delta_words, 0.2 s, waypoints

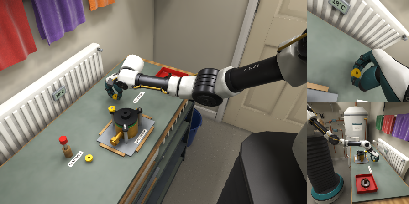R -161 692 795, 0 100 0, -78 0 63, 19, tips 15 29 124, 24 62 125, 6 63 125, -10 40 60, -21 40 54. Base. Camera 756, 1 67 74, 100 -2 0

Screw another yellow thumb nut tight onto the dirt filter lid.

R right 6 up 32 near 6 ccw 5 close 15t502519494i499491497m500491496r500501498l500500499 B500500500
